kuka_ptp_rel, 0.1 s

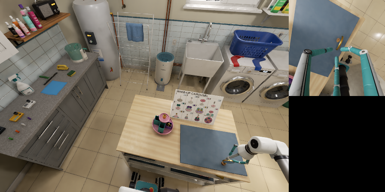R joints 73 98 -77 99 -89 86 7, 358 -551 167, -1 0 -100, -100 9 1, 32, tips 0 -23 199, 19 11 199, -20 11 199. Torso joints 448. Base. Camera 51 1 1108, 62 12 -78, 19 -98 -1

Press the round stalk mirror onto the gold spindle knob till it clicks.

PTP_REL {A1 -0.25, A2 0.22, A3 -0.14, A4 -0.20, A5 0.10, A6 -0.36, A7 -0.79}
GRIP(32.1)
